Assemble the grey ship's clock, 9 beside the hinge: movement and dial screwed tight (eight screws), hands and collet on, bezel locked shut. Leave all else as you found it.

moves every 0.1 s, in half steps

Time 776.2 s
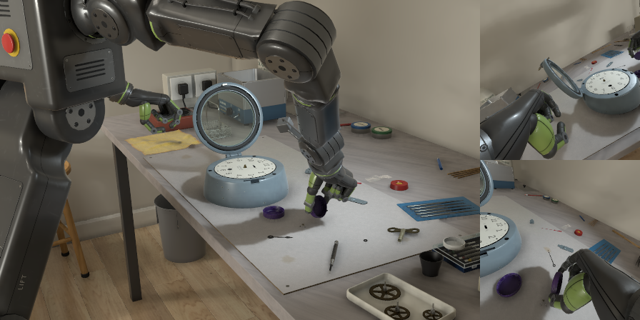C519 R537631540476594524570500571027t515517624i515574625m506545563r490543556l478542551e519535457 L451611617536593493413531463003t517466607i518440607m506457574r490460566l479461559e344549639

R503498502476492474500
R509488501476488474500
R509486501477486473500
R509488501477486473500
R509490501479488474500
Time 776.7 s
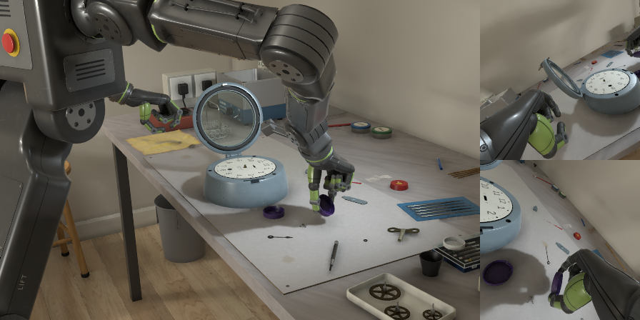C519 R541630539500600501562500578027t515517624i515574625m506545563r490543556l478542551e520536459 L451611617536593493413531463003t517466607i518440607m506457574r490460566l479461559e344549639

R508492503480488472500
R509494504481486471500
R509496501481486471500
R507500500481488471500
R508502498481488471500
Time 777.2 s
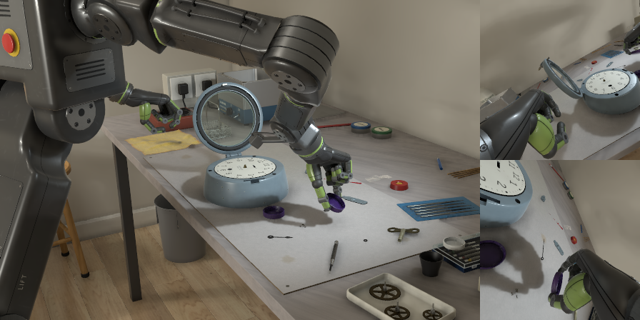C519 R545629539527595484552500585027t515517624i515574625m506545563r490543556l478542551e521540462 L451611617536593493413531463003t517466607i518440607m506457574r490460566l479461559e344549639

R508504498484486470500
R508506498484486470500
R507510500484488470500e503526521
R510512499485488468500
R511510498486486467500
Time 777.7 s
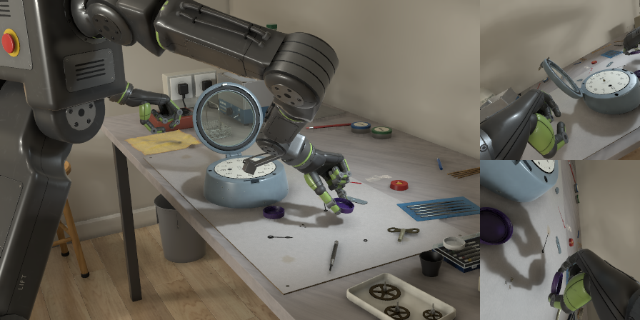C519 R549631539555580475542500591027t515517624i515574625m506545563r490543556l478542551e521547467 L451611617536593492413531463003t517466607i518440607m506457574r490460566l479461559e344549639

R507514497487488469500t502511499
R504518498492492480500
R501522498497496491500
R499522497499498494500
R498520499
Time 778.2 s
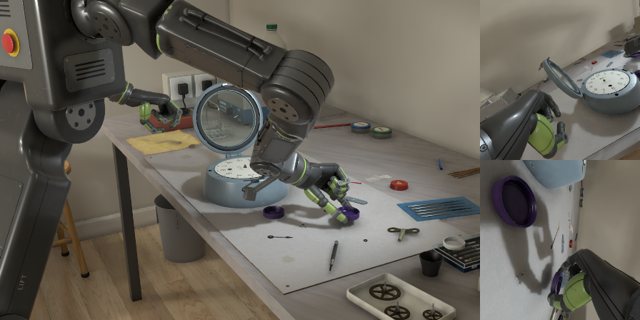C519 R551636538569568474536500593027t516517625i515574625m506545563r490543556l478542551e520554470 L451611617536593493413531463003t517466607i518440607m506457574r490460566l479461559e344549639

R498512499
hold
hold
hold
R497498501
R497500501
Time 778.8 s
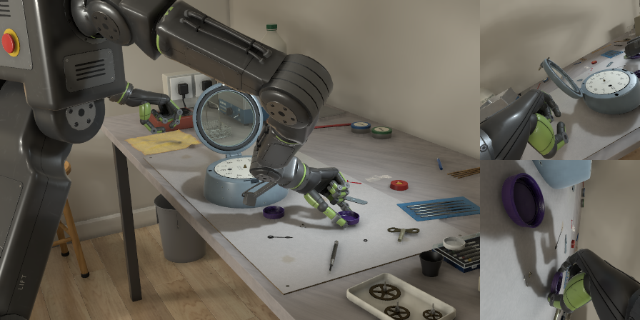C519 R551638539569568474535500594027t516517625i515574625m506545563r490543556l478542551e519555470 L451611617536593493413531463003t517466607i518440607m506457574r490460566l479461559e344549639

R498502499
R498504499
hold
R497502501
R498498499
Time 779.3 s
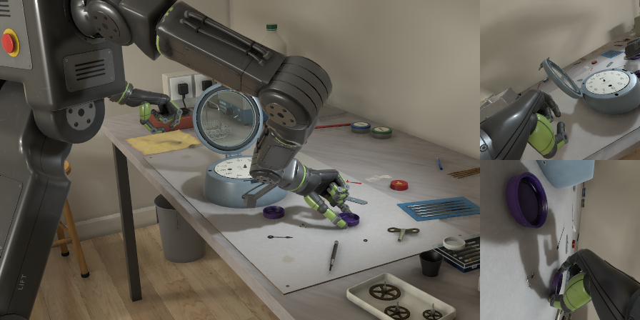C519 R551639539569568474536500593027t515517625i515573625m506545563r490543556l478542551e519556471 L451611617536593493413531463003t517466607i518440607m506457574r490460566l479461559e344549639

R498496499
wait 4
Rt500506499i500495499
Rt500501500i500499500
Rt500498500i500502500
Rt500496500i500504500
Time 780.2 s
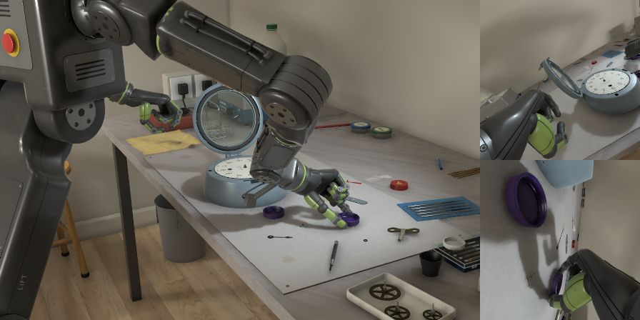C519 R551639539569568474535500593029t515516625i515575625m506545563r490543556l478542551e519555471 L451611617536593492413531463003t517466607i518440607m506457574r490460566l479461559e344549639

Rt500491500i500509500m500499502r500499502l500499501
Rt500493500i500508500m500499506r500498504
Rt500496500m500498507r500497505l501498505
Rm500500506r500499506l500500504
Rt500501500m500500505r500499504l500499503
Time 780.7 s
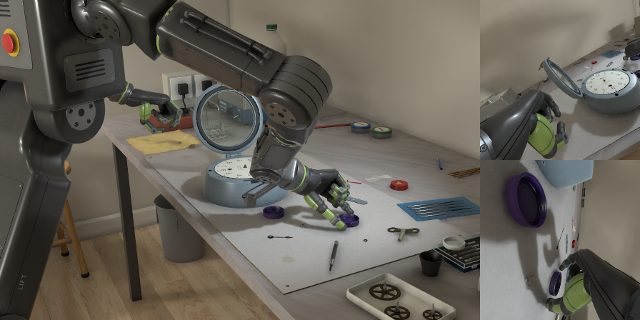C519 R551639538569568474535500593040t515508625i515584625m506543570r490540562l478540555e519555471 L451611617536593492413531463003t517466607i518440607m506457574r490460566l479461559e344549639

Rm500501504r500500504l500500502
Rr500500502
Rr500500502l501500502
hold
hold
R498486499l500500501 L514530504
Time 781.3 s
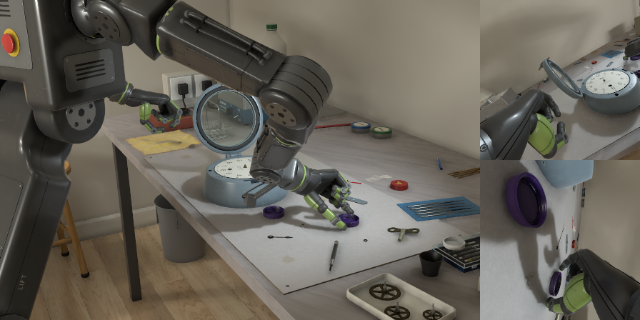C519 R551639538569568474535500593040t515509625i515584625m506544574r490540566l479539559e519555471 L451611617536593493413531463003t517466607i518440607m506457574r490460566l479461559e344549639

R498472499501502503500 L529562510
R494462498505504511500 L537576513
R487458498509508518500 L537574513
R481462497512510525500 L534572513501502498500e542546484
R479468496513510528500 L531568511
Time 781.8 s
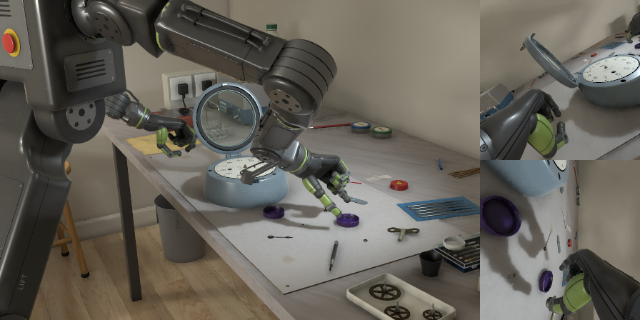C519 R548630538558577475540499592040t515509625i515584625m506544574r490540566l479539559e520548466 L461630620536593492412531463003t517466607i518440607m506457574r490460566l479461559e355562635

R482470495514512529500 L517542507
R479474496514512529500
R479480496514512529500 L497498501
R479486496517512528500
R482492495518514527500
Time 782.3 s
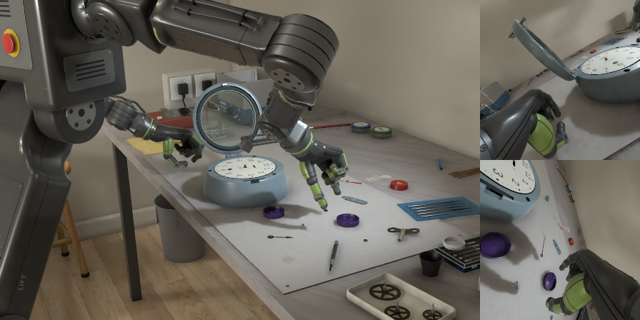C519 R542626537533593483550498587040t515509625i515584625m506544574r490540566l479539559e520538460 L463636621537593492412532464003t517466607i518440607m506457574r490460566l479461559e357566634

R480498494519514525500
R480504494521514523500
R481508492521512523500
R481508492521512523500
R478508493521514523500
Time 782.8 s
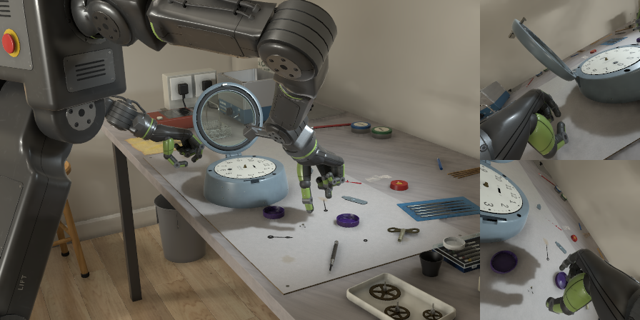C519 R537627536509600499561495579040t515509625i515584625m506544574r490540566l479539559e519534457 L463636621537593492412532464003t517466607i518440607m506457574r490460566l479461559e357566634

R480508494521514523500
R481508492522514524500
R480508494522514524500
R480508494519512522500
R488504497512508515500
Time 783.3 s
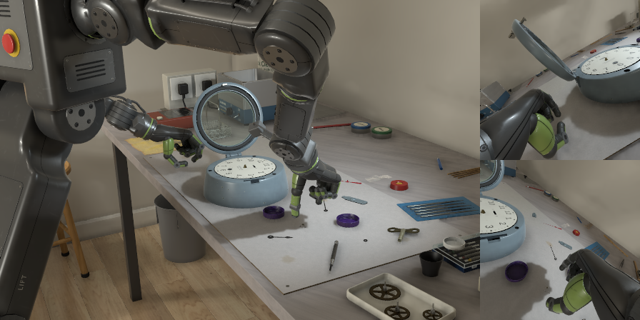C519 R531630536488597519571496570040t515509625i515584625m506544574r490540566l479539559e518532455 L463636621537593492412532464003t517466607i518440607m506457574r490460566l479461559e357566634

hold
hold
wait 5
Rt500499500i500501500
Rt500495501i500507501
Rt500487500i500514500
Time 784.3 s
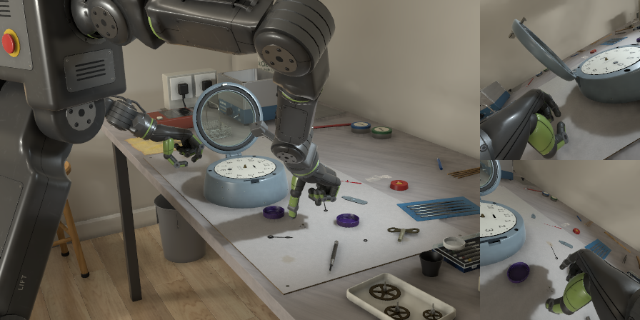C519 R530630536486597521573496569046t515506625i515589626m506544574r490540566l479539559e518532455 L463636621537593492412532464003t517466607i518440607m506457574r490460566l479461559e357566634

Rt500483499i501517499
Rt500485498i501513498
Rt500491498
Ri500502499
hold
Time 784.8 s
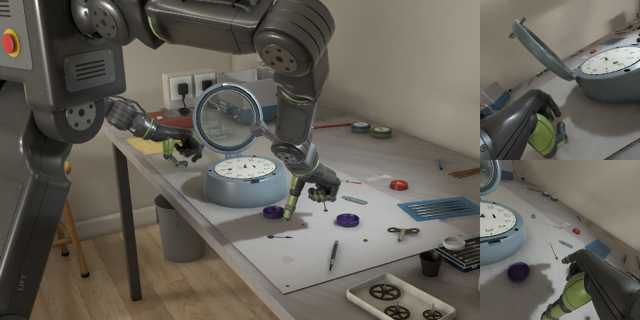C519 R530630536486597521573496569071t515488623i515603624m506544574r490540566l479539559e518532455 L463636621537593492412532464003t517466607i518440607m506457574r490460566l479461559e357566634

hold
Rt500511501i500490500
Ri500489500
Rt500512500i500490498
Rt500510496i500489487
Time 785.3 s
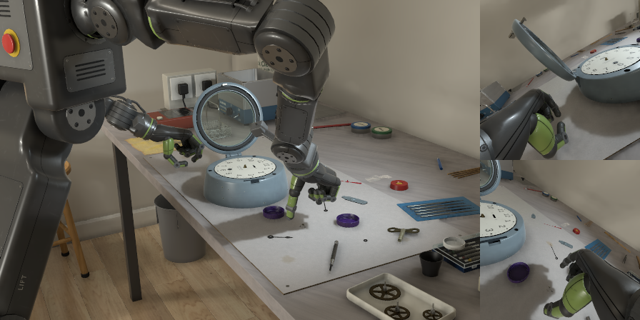C519 R530630536486597521573496569050t515501624i515589624m506544574r490540566l479539559e518532455 L463636621537593492412532464003t517466607i518440607m506457574r490460566l479461559e357566634

Rt500512490i501488483
Rt501512484i501490486
Rt501510486i501490494
Rt501511492i501490499
Rt500510497i501488500
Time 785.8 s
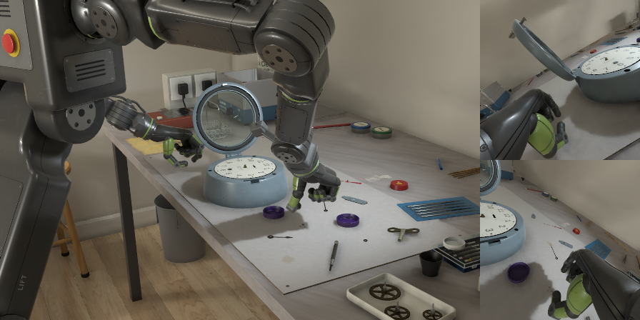C519 R530630536486597521573496569022t517520607i517569608m506544574r490540566l479539559e518532455 L463636621537593492412532464003t517466607i518440607m506457574r490460566l479461559e357566634

Rt501511499i501489500
Rt501508500i501495500
Rt501505500i501496500
Rt500506500i500498500
Rt499497499i500496498
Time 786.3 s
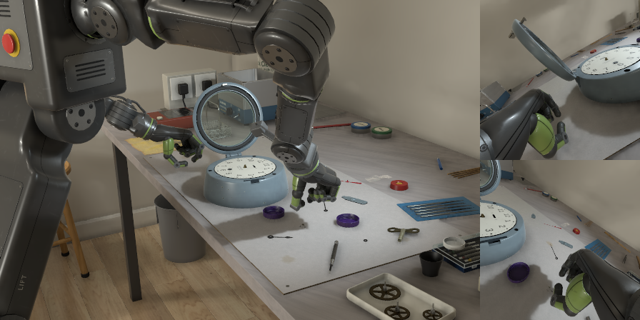C519 R530630536486597521573496569005t517532606i518560608m506544574r490540566l479539559e518532455 L463636621537593492412532464003t517466607i518440607m506457574r490460566l479461559e357566634

Rt501505497i502490495m500500498r500500498l500500498
Rt500502500i500500501m499500500r500500501l500500501
Rt500502501i499503502m500500501r500500501l500500501
Rt500499500i499502501m500500501r500500501
Rt500501500i500502500
hold
Rt500501501
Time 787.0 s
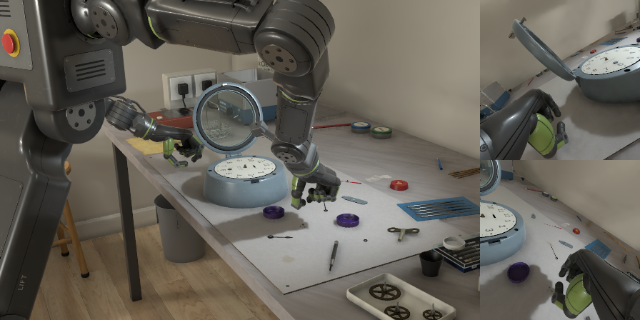C519 R530630536486597521573496569003t518534606i519560608m506544574r490540566l478539560e518532455 L463636621537593492412532464003t517466607i518440607m506457574r490460566l479461559e357566634

hold
hold
R489508495501516498500
R482522491498532499500
R481528489500538500500
R484530492500536500500
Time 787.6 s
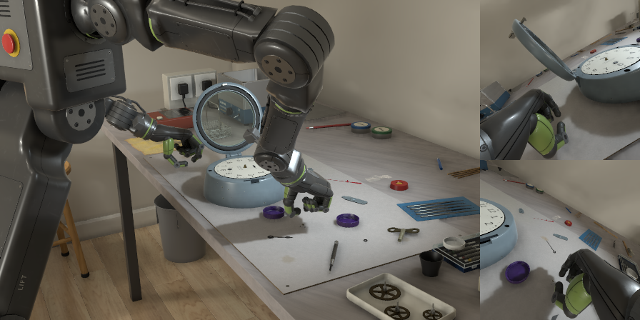C519 R528635534491597524586496551003t518534606i519560608m506544574r490540566l478539560e518536456 L463636621537593492412532464003t517466607i518440607m506457574r490460566l479461559e357566634

R494532494500524500500
R503532495498512499500
R504520498
R501504498500502500500
L497496501498500499500
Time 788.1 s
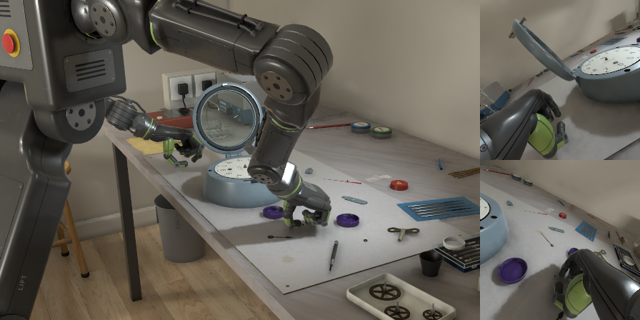C519 R529641533493597524590496543003t518534606i519560608m506544574r490540566l478539560e517542458 L463636621537593492412532464003t517466607i518440607m506457574r490460566l479461559e357566634

hold
hold
R497498501
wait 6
R503500499500512500500
R506504499500522500500
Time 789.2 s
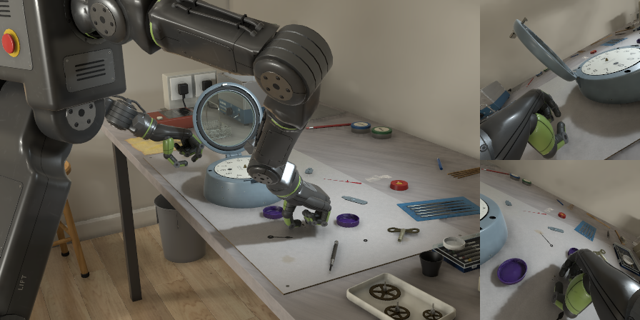C519 R529641533494597524592496539003t518534606i519560608m506544574r490540566l478539560e517543458 L463636621537593492412532463003t517466607i518440607m506457574r490460566l479461559e357566634

R503502499500516500500
hold
L498498499
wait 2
R498500499
hold
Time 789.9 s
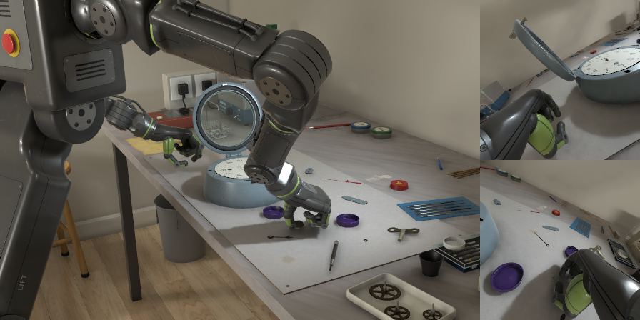C519 R530642533495597525594496533003t518534606i519560608m506544574r490540566l478539560e517545458 L463636621537593492412532463003t517466607i518440607m506457574r490460566l479461559e357566634

R497502501
hold
R497500501
R498500499
R498502499e504498505
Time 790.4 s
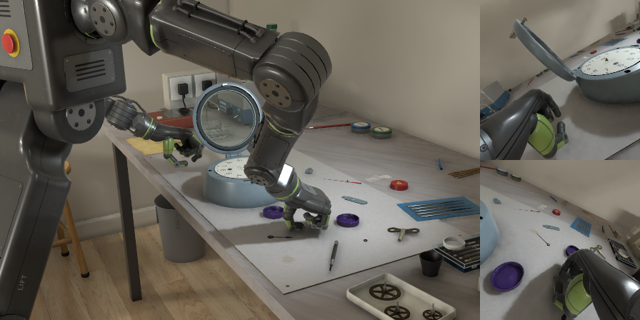C519 R530643533495597525594496533003t518534606i519560608m506544574r490540566l478539560e517545459 L463636621537593492412532463003t517466607i518440607m506457574r490460566l479461559e357566634

hold
R498496499
hold
hold
R499498502
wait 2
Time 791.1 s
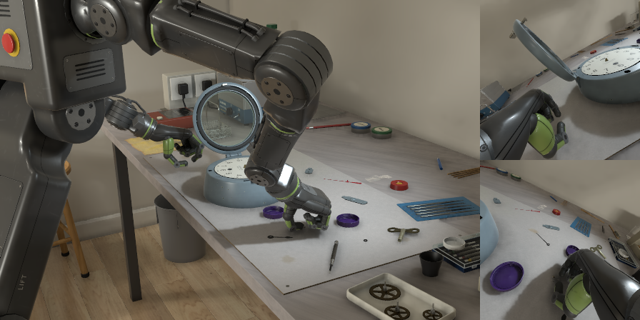C519 R530643533495597525594496533003t518534606i519560608m506544574r490540566l478539560e518545459 L463636621537593492412532463003t517466607i518440607m506457574r490460566l479461559e357566634

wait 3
Rt500504500i500495500
hold
Rt500504500i500495500
Ri501495500
hold
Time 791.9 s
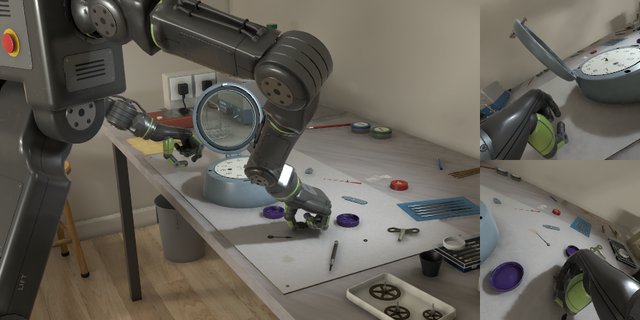C519 R530643533495597525594496533000t518539606i519553608m506544574r490540566l478539560e518545459 L463636621537593492412532463003t517466607i518440607m506457574r490460566l479461559e357566634

Rt500503500
Rt500504500i500498500
Rt500502500i500499500
Rt500500499i500497499m500500499r500500499l501500499
Rt500500499r500500498
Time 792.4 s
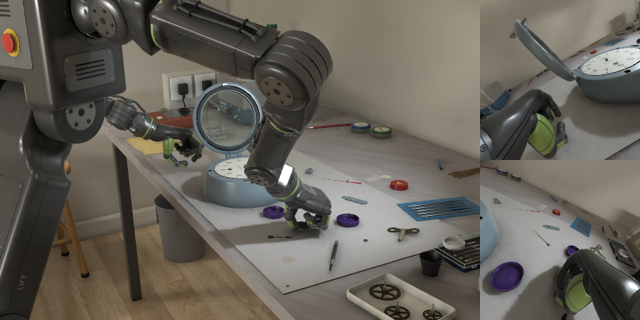C519 R530643533495597525594496533000t518540607i519552608m506544573r490540566l479539559e518545459 L463636621537593492412532463003t517466607i518440607m506457574r490460566l479461559e357566634

Rm500500498l500500498
Rr500500498
Rl500500499
Rr500501499
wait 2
R497496501
